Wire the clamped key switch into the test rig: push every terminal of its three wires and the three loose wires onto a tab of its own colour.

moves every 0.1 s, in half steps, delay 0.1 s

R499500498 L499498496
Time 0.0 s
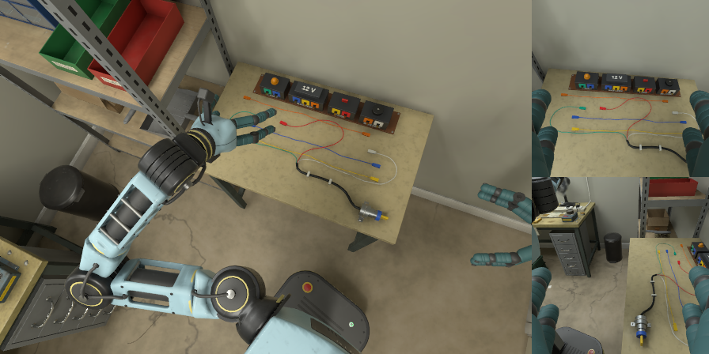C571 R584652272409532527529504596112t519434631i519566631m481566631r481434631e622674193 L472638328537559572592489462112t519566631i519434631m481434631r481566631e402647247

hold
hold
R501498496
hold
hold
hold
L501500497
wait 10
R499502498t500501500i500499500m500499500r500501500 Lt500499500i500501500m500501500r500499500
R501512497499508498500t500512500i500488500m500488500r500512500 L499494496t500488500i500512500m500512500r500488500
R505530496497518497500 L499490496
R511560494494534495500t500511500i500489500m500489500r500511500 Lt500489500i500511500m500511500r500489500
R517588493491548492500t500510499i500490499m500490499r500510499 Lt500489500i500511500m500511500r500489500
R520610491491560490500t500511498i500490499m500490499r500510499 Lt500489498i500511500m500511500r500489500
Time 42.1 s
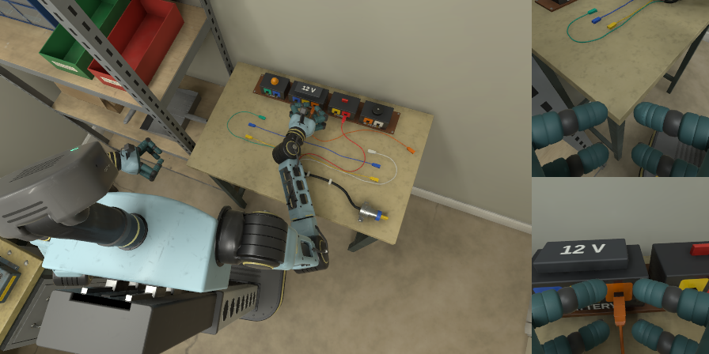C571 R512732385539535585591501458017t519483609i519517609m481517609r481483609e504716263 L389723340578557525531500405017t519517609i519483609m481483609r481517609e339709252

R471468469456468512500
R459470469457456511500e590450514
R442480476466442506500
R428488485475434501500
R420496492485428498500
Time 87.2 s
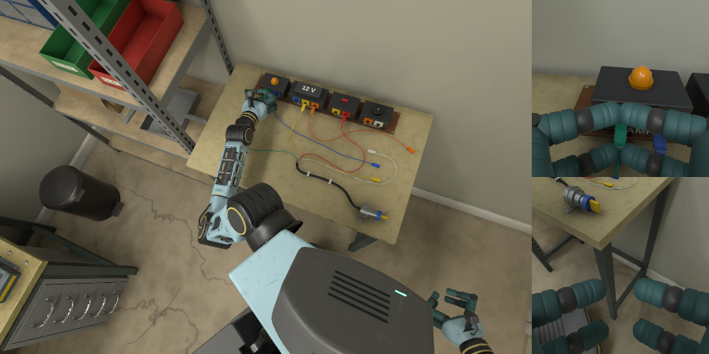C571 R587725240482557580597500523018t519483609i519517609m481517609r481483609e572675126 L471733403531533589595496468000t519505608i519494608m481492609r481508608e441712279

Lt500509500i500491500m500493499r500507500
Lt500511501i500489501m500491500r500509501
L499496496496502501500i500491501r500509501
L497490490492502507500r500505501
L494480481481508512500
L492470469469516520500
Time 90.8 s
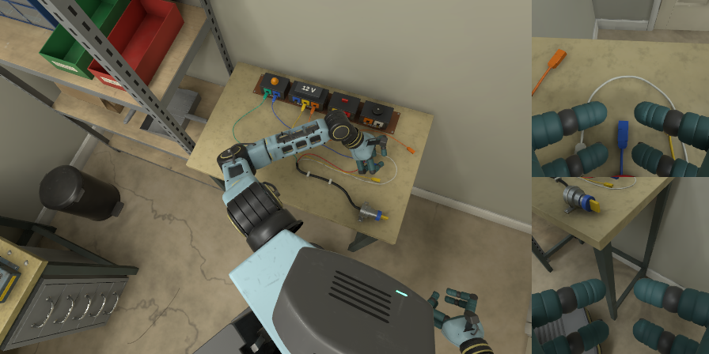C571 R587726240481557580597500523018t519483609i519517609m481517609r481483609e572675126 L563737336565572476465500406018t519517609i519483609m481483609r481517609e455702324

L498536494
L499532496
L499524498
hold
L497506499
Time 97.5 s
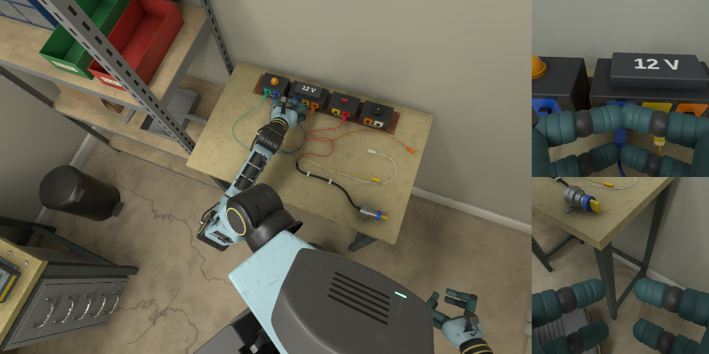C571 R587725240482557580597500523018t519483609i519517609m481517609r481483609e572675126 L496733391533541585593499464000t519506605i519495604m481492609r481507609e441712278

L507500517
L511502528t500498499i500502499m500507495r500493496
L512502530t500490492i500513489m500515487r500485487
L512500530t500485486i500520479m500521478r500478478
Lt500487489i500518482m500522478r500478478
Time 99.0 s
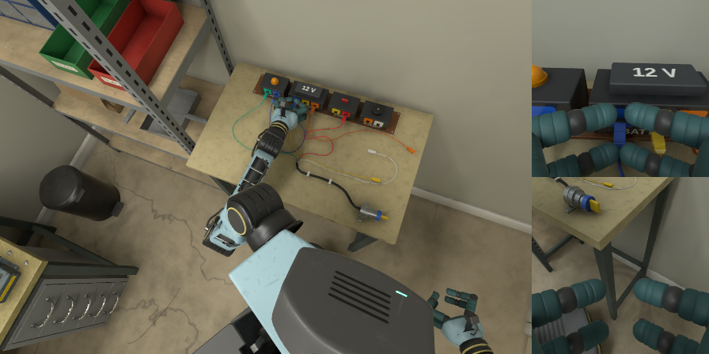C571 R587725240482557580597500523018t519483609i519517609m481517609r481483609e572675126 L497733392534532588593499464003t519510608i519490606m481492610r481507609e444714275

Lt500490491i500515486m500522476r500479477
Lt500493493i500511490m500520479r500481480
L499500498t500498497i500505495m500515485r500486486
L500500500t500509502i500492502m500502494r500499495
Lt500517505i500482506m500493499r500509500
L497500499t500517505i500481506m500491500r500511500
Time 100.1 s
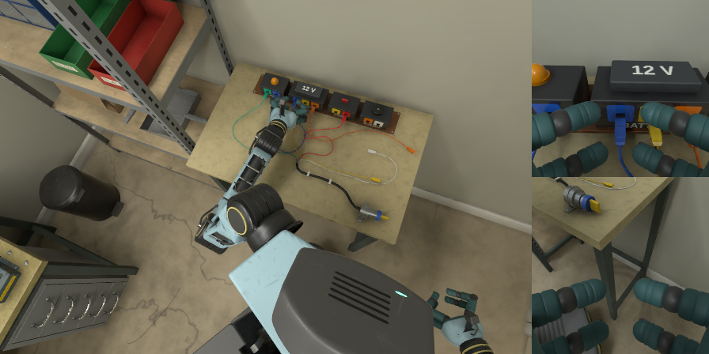C571 R587725240481557580597500523018t519483609i519517609m481517609r481483609e572675126 L495731390535541584592500462026t519521609i519479609m481483609r481517609e440711277

L526474437466542519500t500498500i500502500
L554484424476552512500i500502500
L576492415487556506500e444426543
L593496410494558500500t500499500e466450532
L601500407497560497500i500501500e481468531
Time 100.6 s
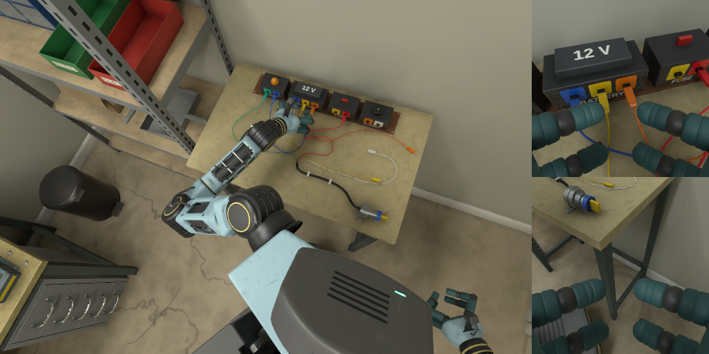C571 R587725240482557580597500523018t519483609i519517609m481517609r481483609e572675126 L504727376552559562576500435021t519519609i519481609m481483609r481517609e423695287

L603500407499560496500t500499500
L603500407501562496500t500499500i500501500
L603500409501562496500
L603500409500562494500
L605500408500560494500e516462604
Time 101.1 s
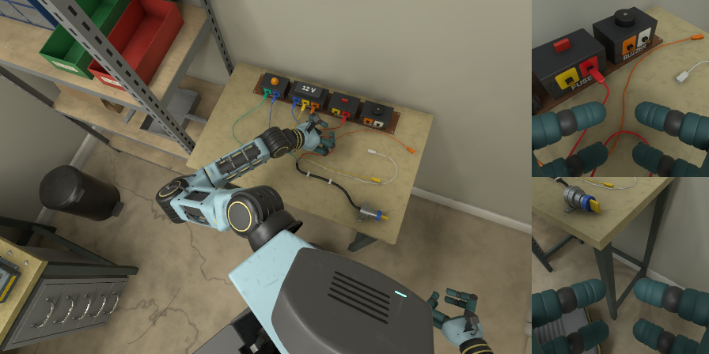C571 R587725240482557580597500523018t519483609i519517609m481517609r481483609e572675126 L526727357574557535543499410019t519518609i519482609m481483609r481517609e420689296

L605500408500560494500
L605500408501560496500
L603502409501562496500
L598506412503560495500
L587514424503556495500e580494588
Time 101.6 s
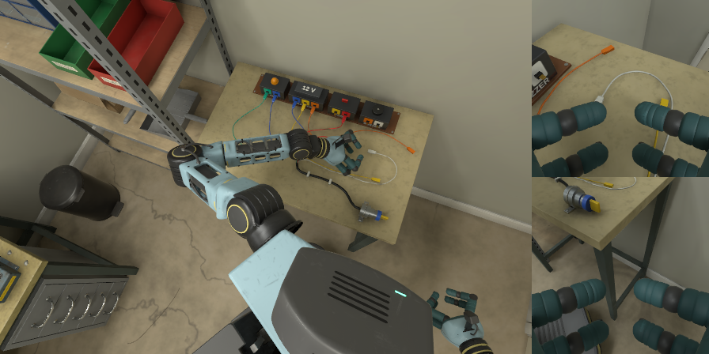C571 R587725240482557580597500523018t519483609i519517609m481517609r481483609e572675126 L548727337584555501502498400019t519517609i519483609m481483609r481517609e427682318

L569526439503552497500e573532546
L553534450501546496500
L538534461501538496500
L525526473499528496500
L514516485499516498500
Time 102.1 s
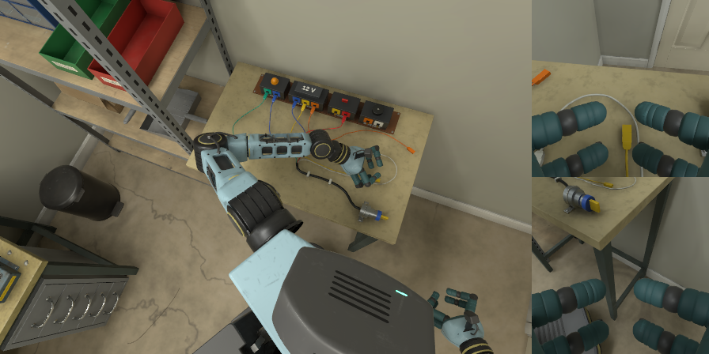C571 R587725240482557580597500523018t519483609i519517609m481517609r481483609e572674126 L560733325581553475470500404019t519517609i519483609m481483609r481517609e441687328

hold
hold
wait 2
L503506497500498500500
L510516493500494500500
L513526489502492499500
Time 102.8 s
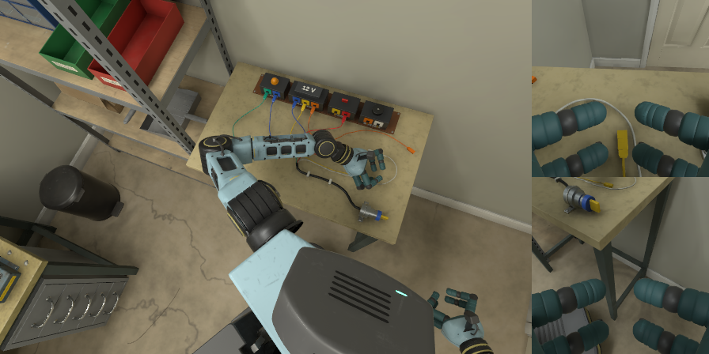C571 R587725240482557580597500523018t519483609i519517609m481517609r481483609e572674126 L562735323580552471466500406019t519517609i519483609m481483609r481517609e444691327

L516530491502490499500
L511528496
L508520504500496500500
L505512515
L505504523
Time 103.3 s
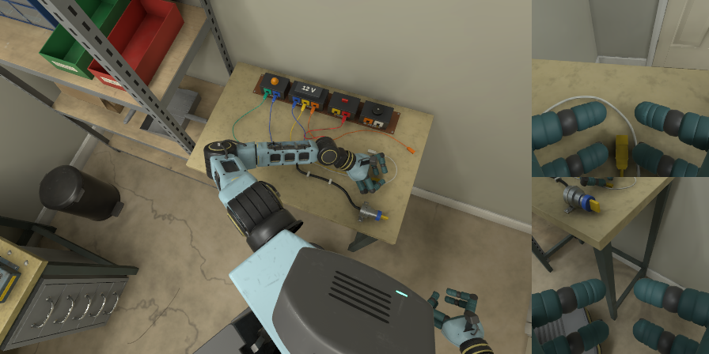C571 R587725240482557580597500523018t519483609i519517609m481517609r481483609e572674126 L565740322581552475470500404019t519517609i519483609m481483609r481517609e446695325

L505498523
L503494516
L495486504
L484480497
L479476494
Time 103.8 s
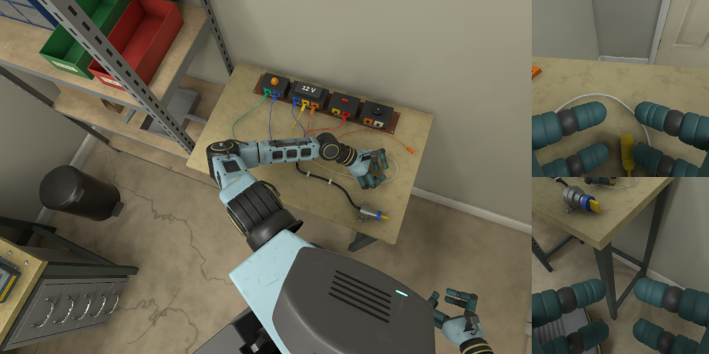C571 R587726240481557580597500523018t519483609i519517609m481517609r481483609e572674126 L566740326581552475471500404019t519517609i519483609m481483609r481517609e447696326

L479478494
L486484496
hold
hold
hold
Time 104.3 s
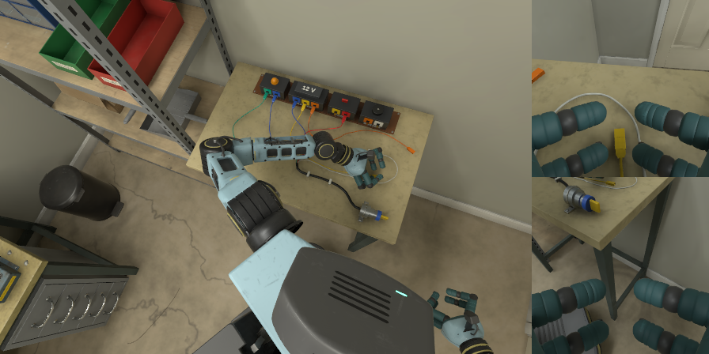C571 R587725240481557580597500523018t519483609i519517609m481517609r481483609e572674126 L562737325581552475471500404019t519517609i519483609m481483609r481517609e444692327

L497500499
hold
L497502499
L498506501500498500500
L498514501500494500500
L499522503500492500500
L499524503500490500500
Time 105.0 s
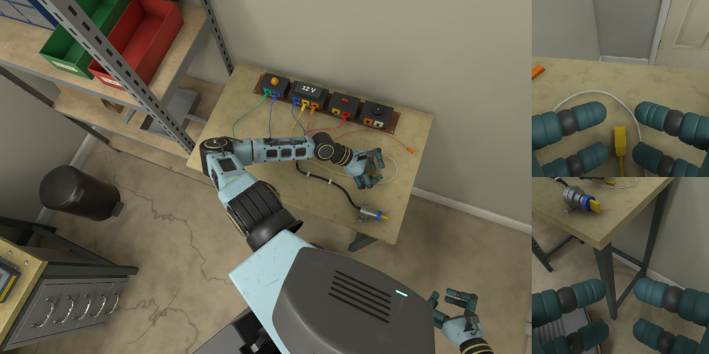C571 R587725240481557580597500523018t519483609i519517609m481517609r481483609e572674126 L562738326582552476472500404019t519517609i519483609m481483609r481517609e444692327

L499522503500492500500
L499516503500494500500
hold
hold
hold
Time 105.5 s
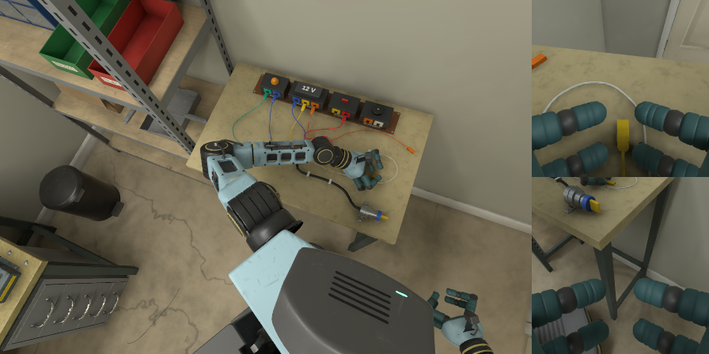C571 R587725240482557580597500523018t519483609i519517609m481517609r481483609e572674126 L562742326583552480477500403019t519517609i519483609m481483609r481517609e444694325

hold
L500502500t500495500i500505500m500505500r500495500
L501502497
Lt500495500
L501502496t500495500i500505500m500505500r500495500
Lt500495500i500505500m500505500r500495500
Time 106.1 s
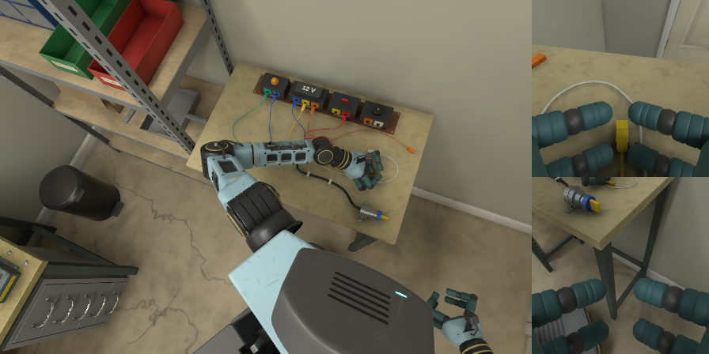C571 R587725240482557580597500523018t519483609i519517609m481517609r481483609e572674126 L562742326583553480477500403009t519512609i519487609m481487609r481513609e444694325

Lt500495499m500505500
Lt500495499i500505500m500505500r500495500
Lt500495500i500505500m500505500r500495500
Lt500495500i500505500m500505500
L500500500t500495500i500505500m500500501r500500501
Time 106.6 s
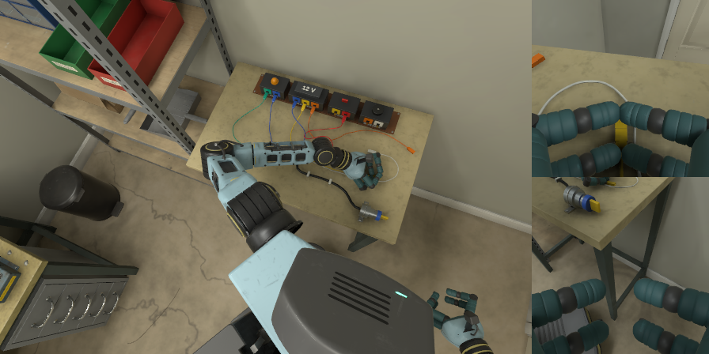C571 R587725240482557580597500523018t519483609i519517609m481517609r481483609e572674126 L562742326583553480477500403000t519506609i519493609m481493609r481509609e444694325

L500496500502498499500t500495499i500506499m500500499
L498488501502496499500m500500499r500500499
L489470506500486500500t500498498i500503497m500502499r500499499
L479454513500476500500t500494495i500510492m500508495r500492495
L465446523499460498500t500489489i500517483m500516487r500484487
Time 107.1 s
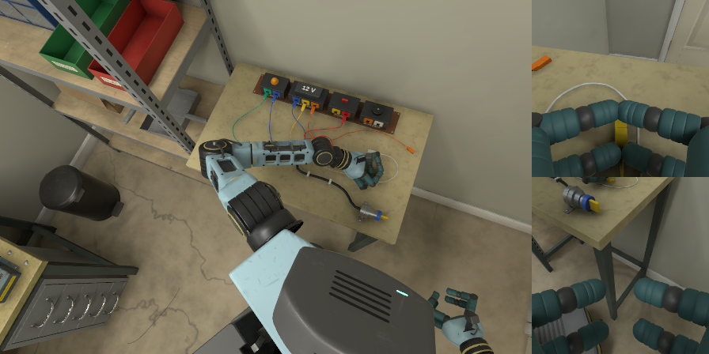C571 R587726240481557580597500523018t519483609i519517609m481517609r481483609e572675126 L562739326583553484481500402000t519504611i519493612m481493609r481509609e443693325

L453448536499446498500t500484483i500523474m500522477r500478477
L443462553501434497500t500484482i500523472m500523474r500477474
L434478569502426499500t500487487i500520478m500520479r500479479
L429492581502420499500t500491490i500516483m500517483r500482483
L428498584500420500500t500494494i500512488m500514488r500486488
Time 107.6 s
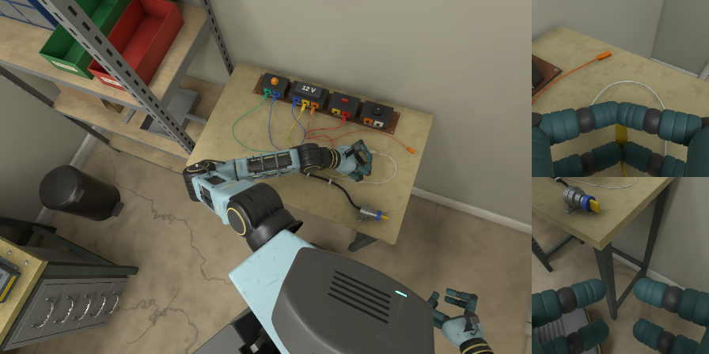C571 R587725240481557580597500523018t519483609i519517609m481517609r481483609e572675126 L552731336584552517520500402000t519503608i519494610m481494610r481509610e433696311

L427502582501420502500t500497496i500507492m500510492r500490492
L429502581501420502500t500500499i500502497m500505496r500494496
L431502580501420502500t500502500i500499499m500503498r500497498e579562377
L433502580500422500500e593556397
L437506579500426500500e599548421
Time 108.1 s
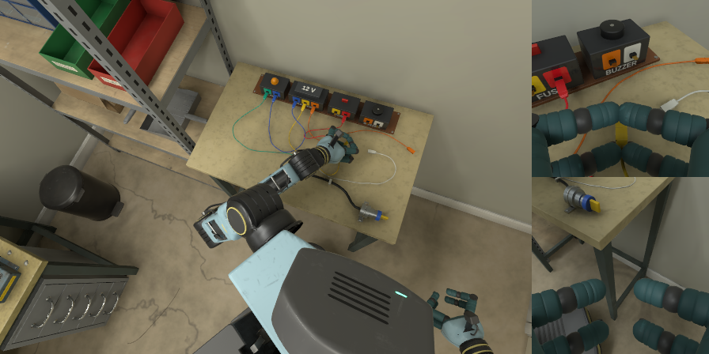C571 R587725240482557580597500523018t519483609i519517609m481517609r481483609e572674126 L537731354562552559569500427000t519506608i519492609m481493610r481509610e439711281

L444510574500434500500e600540443
L458516568501448502500t500497498i500505496m500507495r500492495e587530470
L472518559501462502500t500491492i500513487m500516486r500484486e568522491
L487516544500478500500t500487486i500519477m500522476r500477476
L498512532500488500500t500490490i500515483m500520479r500479479
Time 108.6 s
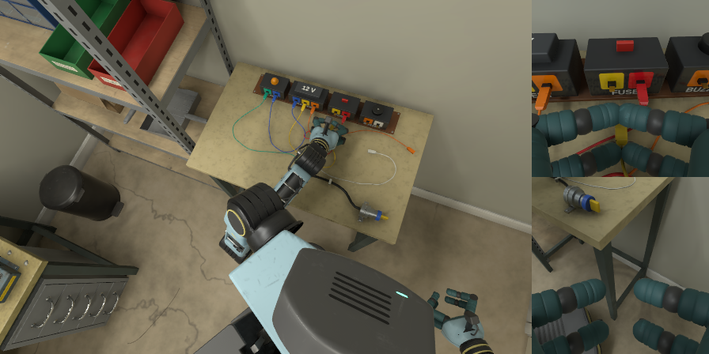C571 R587725240482557580597500523018t519483609i519517609m481517609r481483609e572675126 L527733369535552578591500459000t519504606i519494607m481494610r481509610e456718271

L504506526t500494494i500511489m500517484r500482484
L507502523t500498498i500506494m500513488r500486488
L507500521t500501500i500502498m500509493r500490493
L505500517t500503502i500497501m500505496r500495496
Lt500504502i500496502m500503497r500497497
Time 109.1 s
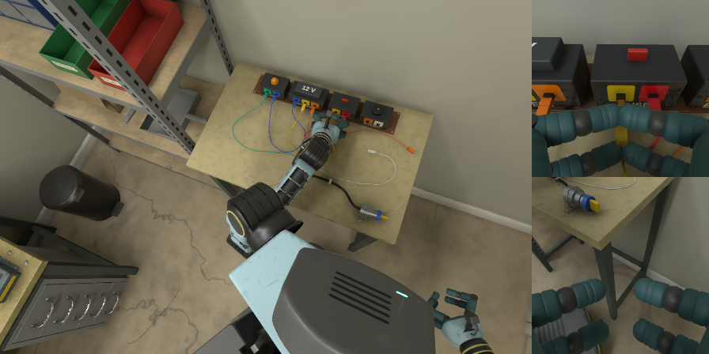C571 R587725240482557580597500523018t519483609i519517609m481517609r481483609e572675126 L528734375532552579593500462000t519506605i519494606m481494610r481509610e461720274

Lt500503502m500503498
Lt500498499i500503498m500507494r500492494
Lt500490493i500514489m500516486r500483486
Lt500484487i500521479m500522476r500477476
Lt500487489i500517482
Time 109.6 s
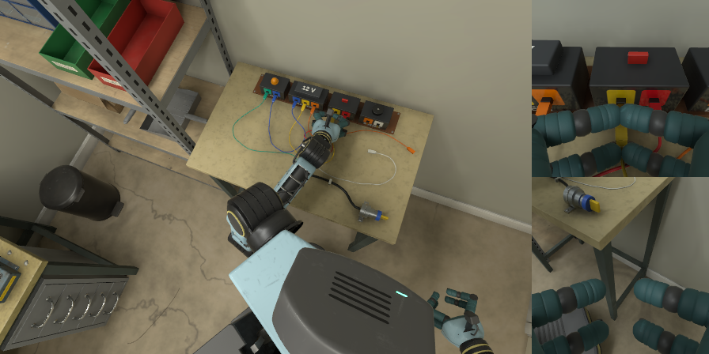C571 R587725240481557580597500523018t519483609i519517609m481517609r481483609e572675126 L528734375532552579593500462000t519505605i519495605m481494609r481509610e461720276

L500500500500502500500t500491493i500512489m500519482r500480481
L501500502500506500500t500492495i500511492m500516485r500482483
L499500504500510500500t500487489i500518483m500521477r500475471
L500500506t500486489i500519482m500517482r500478474
L500500508
